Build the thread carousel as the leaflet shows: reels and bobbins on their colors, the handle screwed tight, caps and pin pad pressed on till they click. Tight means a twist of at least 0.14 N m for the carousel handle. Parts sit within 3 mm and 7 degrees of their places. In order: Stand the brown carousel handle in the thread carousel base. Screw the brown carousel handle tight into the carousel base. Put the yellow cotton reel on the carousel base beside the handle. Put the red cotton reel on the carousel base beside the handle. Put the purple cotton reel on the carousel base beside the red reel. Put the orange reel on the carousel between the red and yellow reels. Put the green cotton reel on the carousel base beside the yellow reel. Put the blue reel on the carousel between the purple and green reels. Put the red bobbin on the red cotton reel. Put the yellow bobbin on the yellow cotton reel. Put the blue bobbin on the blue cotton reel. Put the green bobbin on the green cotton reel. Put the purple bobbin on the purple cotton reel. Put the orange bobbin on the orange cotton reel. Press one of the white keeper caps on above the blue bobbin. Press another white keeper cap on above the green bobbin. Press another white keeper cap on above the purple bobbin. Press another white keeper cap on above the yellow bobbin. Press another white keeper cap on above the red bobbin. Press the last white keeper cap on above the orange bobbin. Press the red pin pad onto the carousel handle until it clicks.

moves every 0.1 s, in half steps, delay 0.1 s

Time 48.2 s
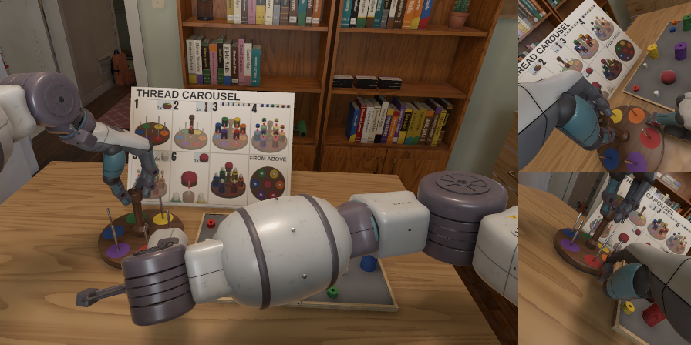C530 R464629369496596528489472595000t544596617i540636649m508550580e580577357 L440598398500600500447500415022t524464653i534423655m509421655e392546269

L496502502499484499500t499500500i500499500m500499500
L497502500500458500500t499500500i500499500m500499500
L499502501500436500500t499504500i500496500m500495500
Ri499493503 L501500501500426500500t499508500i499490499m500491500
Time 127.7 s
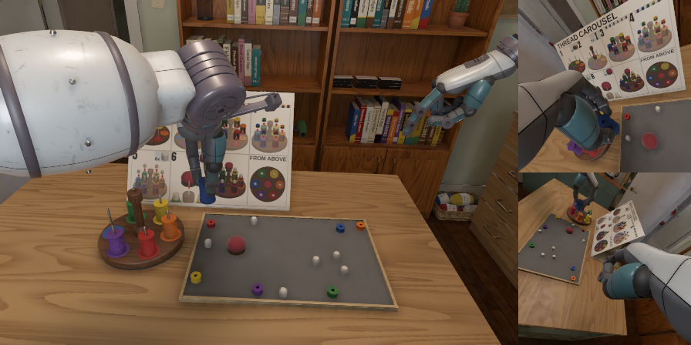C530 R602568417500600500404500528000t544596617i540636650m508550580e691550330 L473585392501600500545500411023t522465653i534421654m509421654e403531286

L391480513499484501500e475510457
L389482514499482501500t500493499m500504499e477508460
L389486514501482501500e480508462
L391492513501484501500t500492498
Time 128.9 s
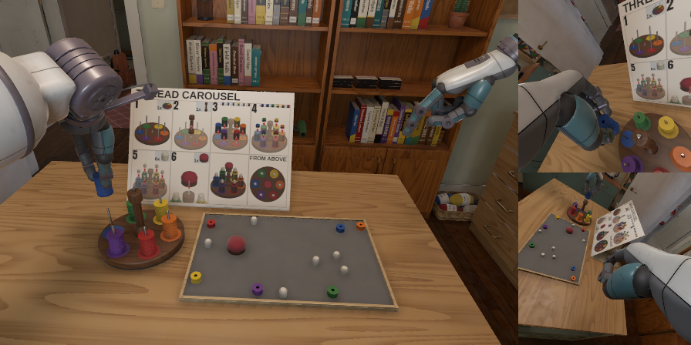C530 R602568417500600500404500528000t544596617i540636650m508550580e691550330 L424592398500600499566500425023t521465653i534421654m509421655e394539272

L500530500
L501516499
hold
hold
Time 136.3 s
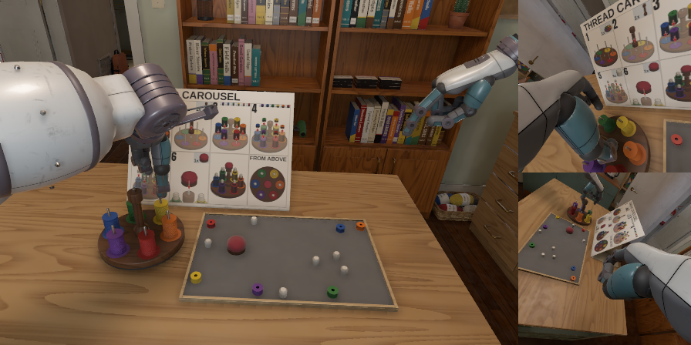C530 R602568417500600500404500528000t544596617i540636650m508550580e691550330 L451596404497600505557506418036t522483647i524407639m508445593e401537285

L590552521506512503500t501492493i501506499e534512560
L576560519506510503500t500491498i500505500e527516547
L558566514504508501500t500500501i500501499
L537568507t500501500i500503499m500500498
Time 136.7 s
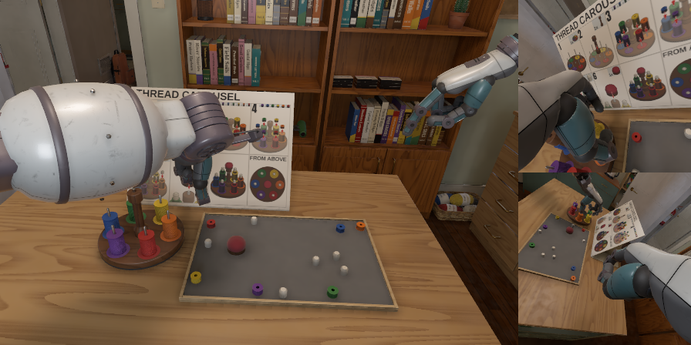C530 R602568417500600500404500528000t544596617i540636650m508550580e691551330 L471607409494599510549511414020t524471634i525416635m508445593e408539298

L520558505503502500500t500503499i500501500m501500500
L508550500t500498499e506516511
L503536500t500495499m500500501e502508504
L501520501t500495500e503508506
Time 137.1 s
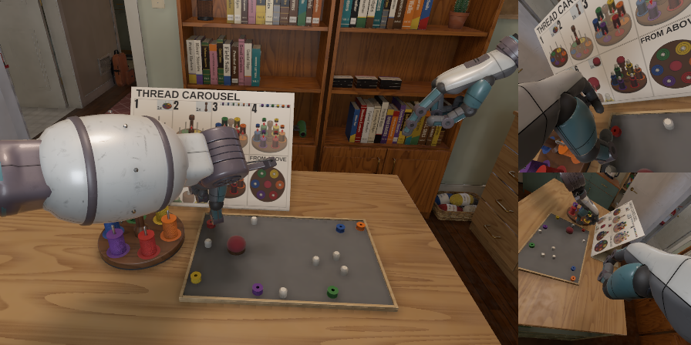C530 R602568417500600500404500528000t544596617i540636650m508550580e691550330 L475619410494599511548512413020t524472633i526417635m509445593e410543302

Lt500498500
Lt500498499i500503499m500500499
Lt500499500i500500501m500501500
Lt500499500i500501500m500501500
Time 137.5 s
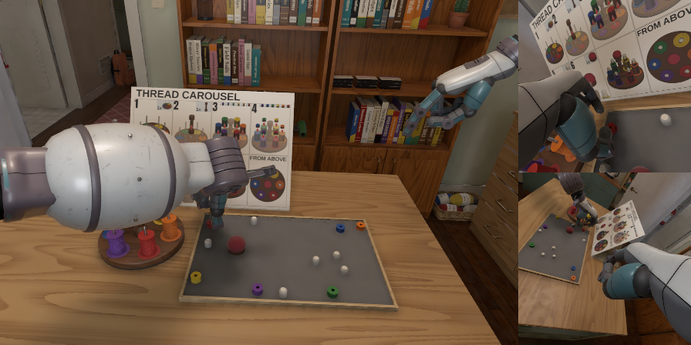C530 R602568418500600500404500528000t544596617i540636650m508550580e691551330 L475621410494599511548512413016t524468633i526418635m509445593e410544302

Lt500499500i500499500m500500501
L499504501t500499500i500499500
L499512501
L499522499
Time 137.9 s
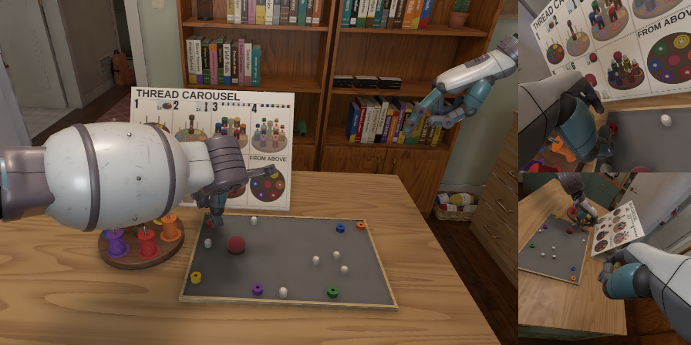C530 R602568417500600500404500528000t544596617i540636650m508550580e691551330 L475621410494599511548512413015t524467633i526417635m509446593e410545302

L499528499
L499532499
L500528500
L500522500t500498500i500502500
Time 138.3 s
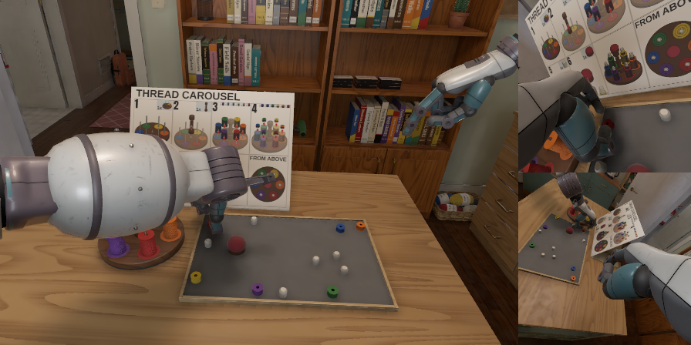C530 R602568417500600500404500528000t544596617i540636650m508550580e691551330 L475627410494599511548512413015t524467633i526417635m509446593e410548302

L500514500t500495500i501506500
L500510500t500491500i501509500e501494501
Lt500490500i501505500e503494503
Li501505500
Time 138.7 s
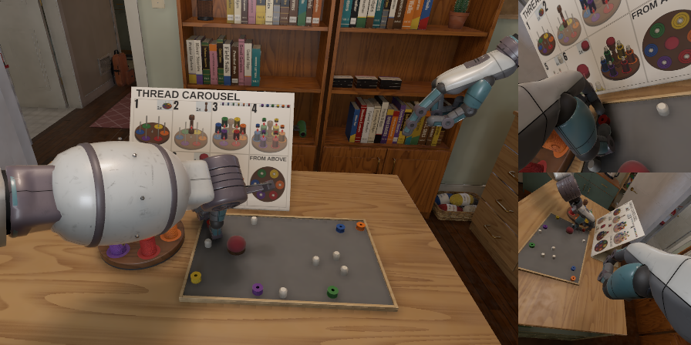C530 R602568417500600500404500528000t544596617i540636650m508550580e691551330 L475629410494599511548512413006t524461633i526423636m509446593e410548303

Lt500505500i500502499m500500499
Lt500504498i500505497m500500497
Lt501501497i501506496m500501496
Li501504498m500501496
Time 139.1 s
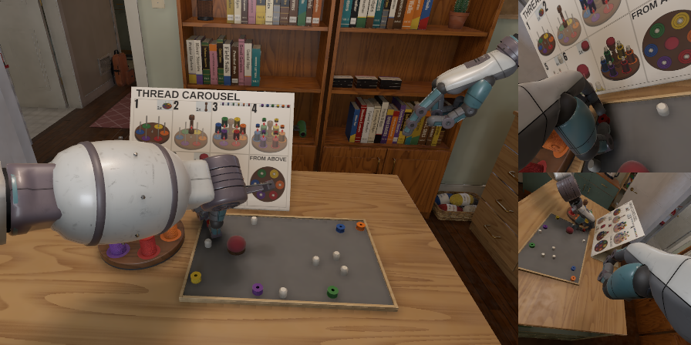C530 R602568417500600500404500528000t544596617i540636650m508550580e691551330 L475630410494599511548512413006t524462632i527425635m509446592e410548303

Lt501496499i501504499m500500496
Lt500496500m500500496
Lt500495499i500505499m500500496
Lm500500496
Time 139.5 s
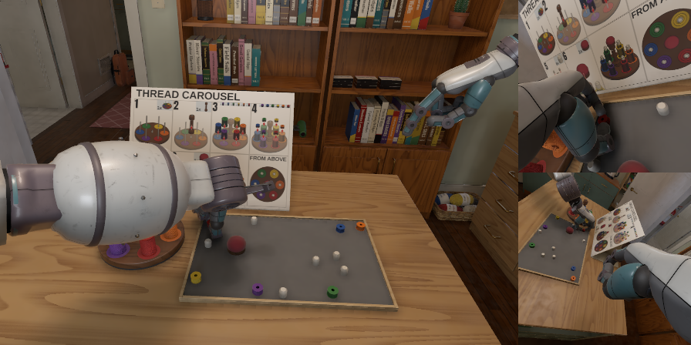C530 R602568417500600500404500528000t544596617i540636650m508550580e691551330 L475630410494599511548512413005t524462632i527426635m509446586e410548303

L500498500t501495499m500500496
L499484499
L496466496500498500500i501505498m500500496
L487446488500490500500
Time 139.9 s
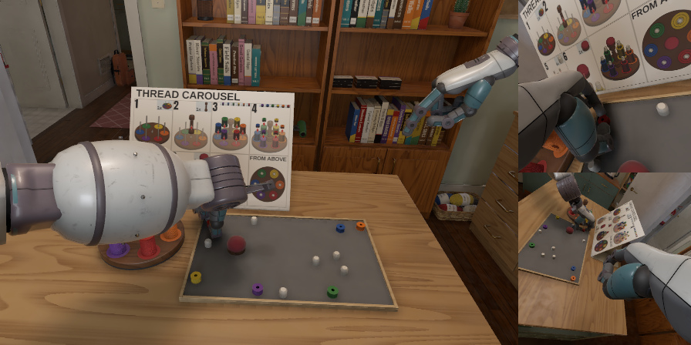C530 R602568417500600500404500528000t544596617i540636650m508550580e691551330 L475628410494599511548512413005t524462633i527426635m509446582e410547302

L475436477500480500500e492472485
L465432464500472500500m500498499e489466476
L458434458499466501500e491466478
L450440454499462501500
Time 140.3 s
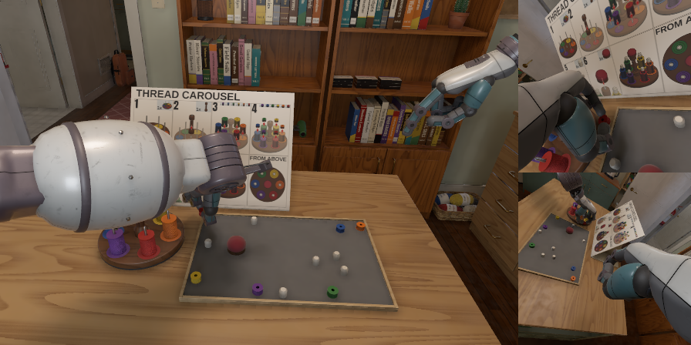C530 R602568417500600500404500528000t544596617i540636650m508550580e691551330 L469615404493599511560513421005t524462633i527426635m509445579e407541297

L450446454499460501500
L450454454497460500500
L452456455497460500500
L452460455497462500500e495484485
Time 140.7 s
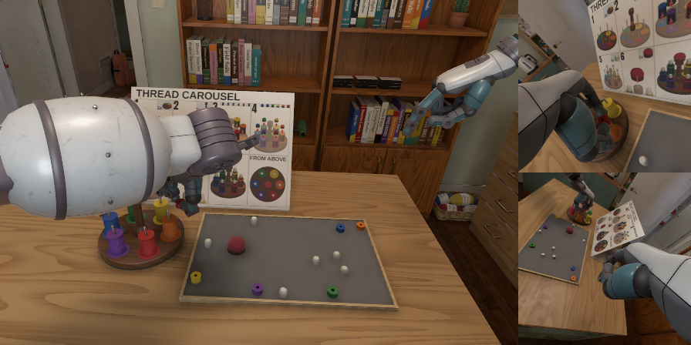C530 R602568417500600500404500528000t544596617i540636650m508550580e691551330 L459604395491599508579512441006t524462633i527426635m509444579e404538292

L455466458497464503500e494480483
L459478462497468503500
L466490469499472501500
L475502477499478501500
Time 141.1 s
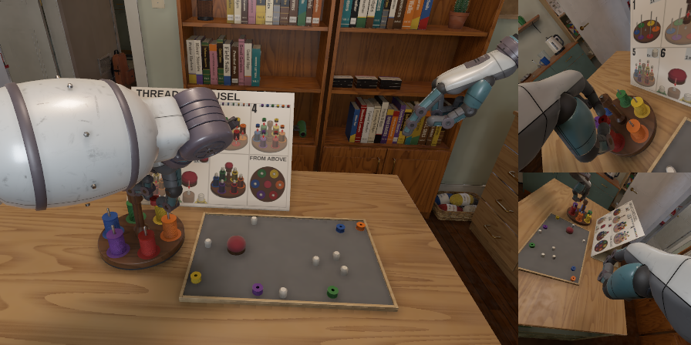C530 R602568417500600500404500528000t544596617i540636650m508550580e691551330 L450598386489599506591512461006t524462633i527426635m509444579e403536289

L481514482499484501500
L490530490
L494542497497496500500
L497540500
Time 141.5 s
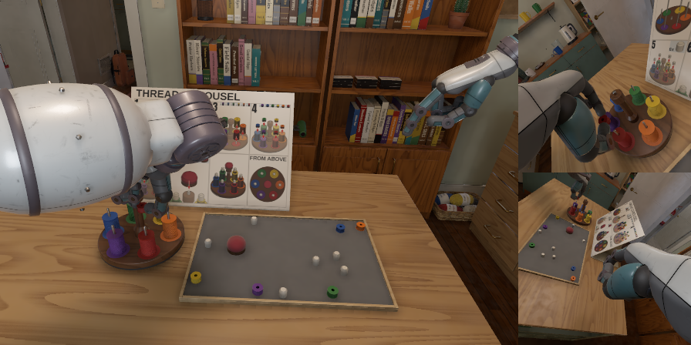C530 R602568417500600500404500528000t544596617i540636650m508550580e691551330 L447602383489599504594512469006t524462633i527426635m509444579e402539289

L500530500e502502504
L500514500e501496501
Le500498500
hold
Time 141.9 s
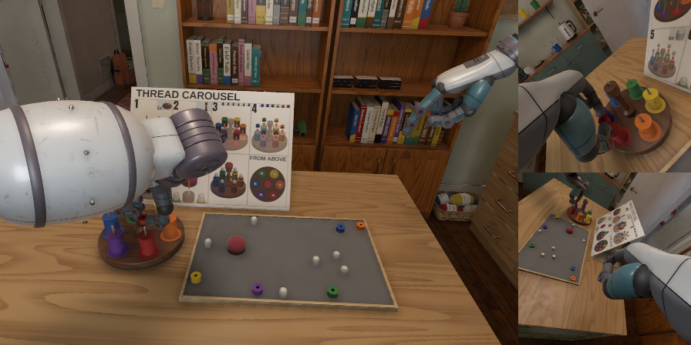C530 R602568417500600500404500528000t544596617i540636650m508550580e691551330 L447607383488599503595512470006t524462633i527426635m509444579e402540289

hold
L501506499
L500510497
L500512497
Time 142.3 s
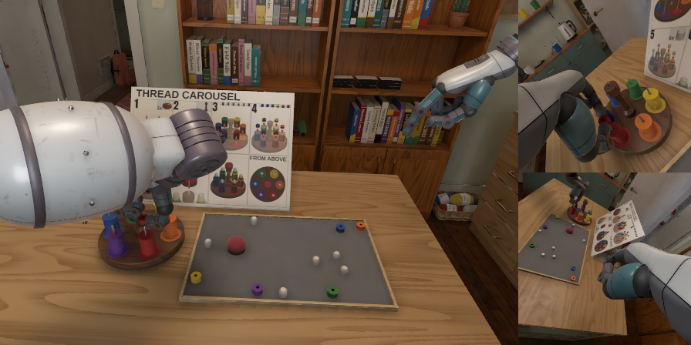C530 R602568417500600500404500528000t544596617i540636650m508550580e691551330 L447607383489599503595512470006t524462633i527426635m509444579e402540289

L499512499
L500514500
L500514500
hold
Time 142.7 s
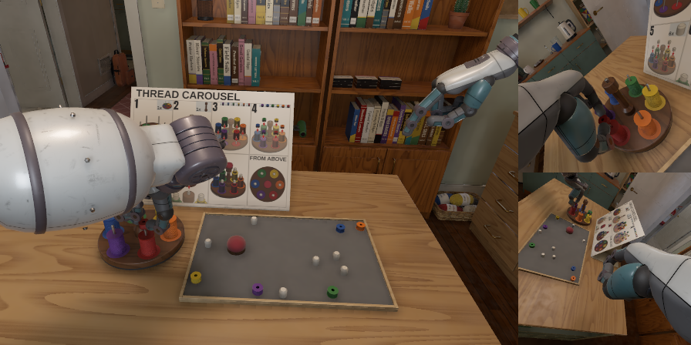C530 R602568417500600500404500528000t544596617i540636650m508550580e691551330 L447610383489599503595512470006t524462633i527426635m509444579e402541289

hold
hold
L500506500
L499514501
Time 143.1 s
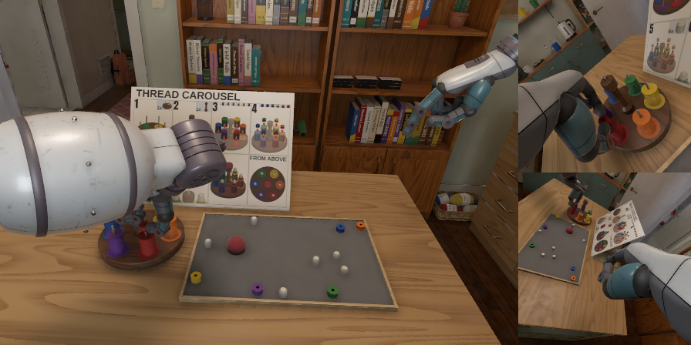C530 R602568417500600500404500528000t544596617i540636650m508550580e691551330 L447611383488599503595512470006t524462633i527426635m509444579e402542290

L499518501
L500518500
L501514499
L500510500t501496499i501504499
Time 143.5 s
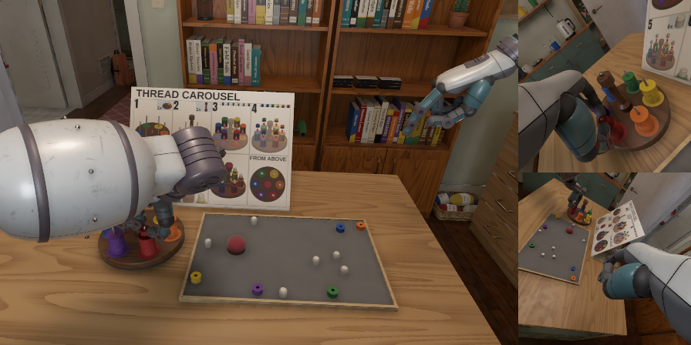C530 R602568417500600500404500528000t544596617i540636650m508550580e691551330 L447615383488599503595512470006t524462633i527426635m509444579e402543290

Lt500499500i500501500
L500500500t500501500i500499500
hold
Lt500501500
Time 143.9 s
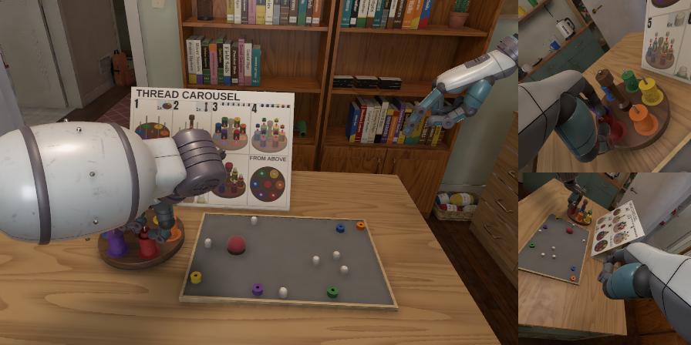C530 R602568417500600500404500528000t544596617i540636650m508550580e691551330 L447615383489599503595512470007t524463633i527425636m509444579e402543290

Lt500501500i500499500
Lt500504500i499497500
Lt501508502i499491500m500501504
Lt500505500m500500507
Lt500501500i499495500m500500507
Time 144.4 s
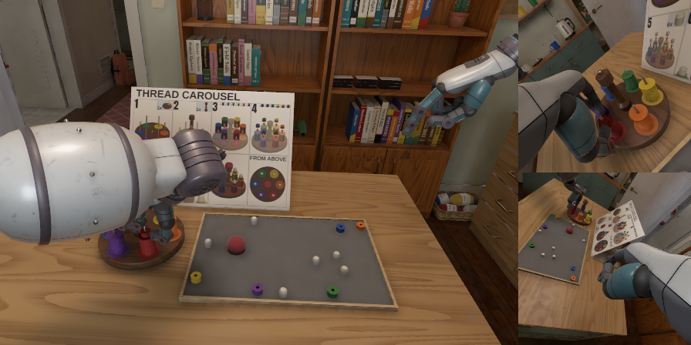C530 R602568417500600500404500528000t544596617i540636650m508550580e691551330 L447615383489599503595512470017t524469634i526418635m509445583e402543290

Lt500498500i500499500m500500507
Li500501500m500501506
Lm500501506
hold
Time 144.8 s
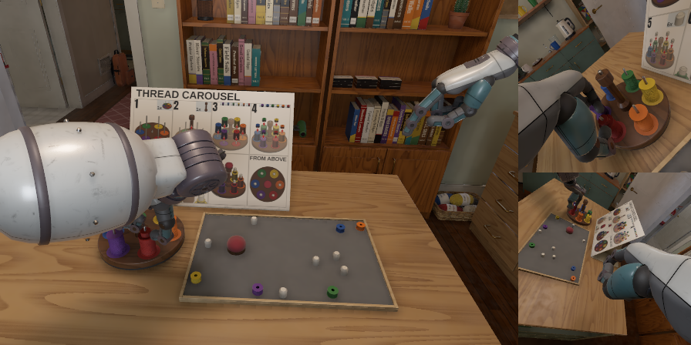C530 R602568417500600500404500528000t544596617i540636650m508550580e691551330 L447615383488599503595512470016t524467634i526417635m509445590e402544290

hold
L500484500
Re499500501 L501470499e500484494
L507462496500506500500e495480487
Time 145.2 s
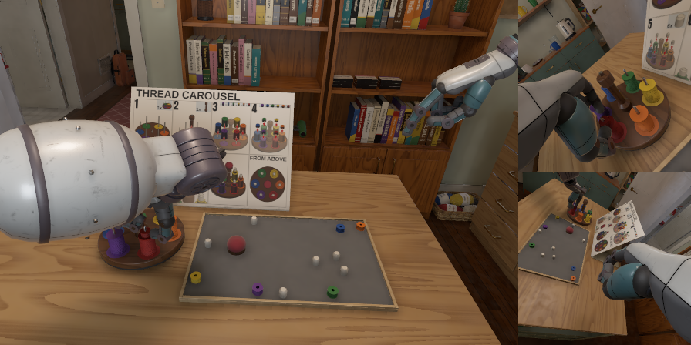C530 R602568417500600500404500528000t544596617i540636650m508550580e691551330 L447613383488599503595512470015t524467634i526417635m509446593e402543290

L512468493499514499500e494482483
L521476489499522499500
L526488486497528497500
L532496483497534497500
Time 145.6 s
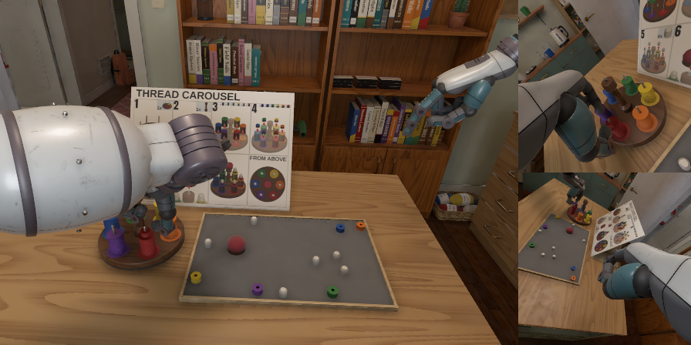C530 R602568417500600500404500528000t544596617i540636650m508550580e691551330 L451607381490599504590511457015t524467634i526417635m509446593e400540286

L533504482497538497500
L535510480496538496500
L535512480497538494500e486508471
L535514480497538494500e485504467
